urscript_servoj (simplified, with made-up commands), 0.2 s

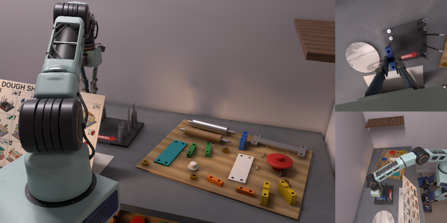R joints -33 62 4 46 -3 73 24, 583 386 969, -1 0 -100, 22 -98 0, 17. Torso joints 407. Base. Camera -392 -474 1509, 80 41 -44, 47 -88 2
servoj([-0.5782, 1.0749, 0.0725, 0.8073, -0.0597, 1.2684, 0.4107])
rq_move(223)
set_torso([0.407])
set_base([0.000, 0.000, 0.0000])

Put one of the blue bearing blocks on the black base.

servoj([-0.5785, 1.0745, 0.0717, 0.8059, -0.0608, 1.2694, 0.4115])
rq_move(254)
